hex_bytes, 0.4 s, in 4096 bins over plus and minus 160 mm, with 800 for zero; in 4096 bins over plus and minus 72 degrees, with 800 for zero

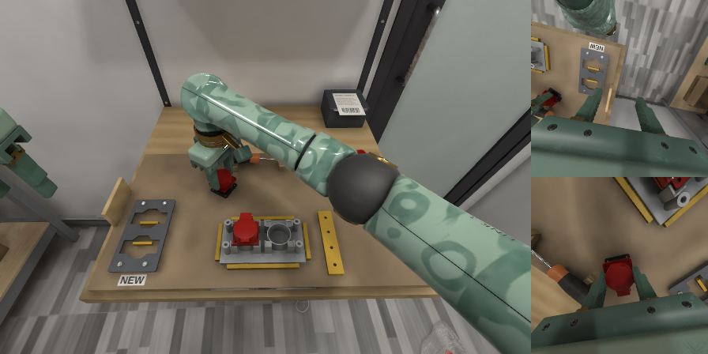R -103 438 370, -1 100 0, -50 0 -87, 44. L -349 276 212, 0 100 0, -100 0 -1, 59. Base. Head 0 50. Camera 500, 0 76 64, 100 0 0

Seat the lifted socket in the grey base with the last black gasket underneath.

7F68006C8800800800B05800800800800800800773800800800800800
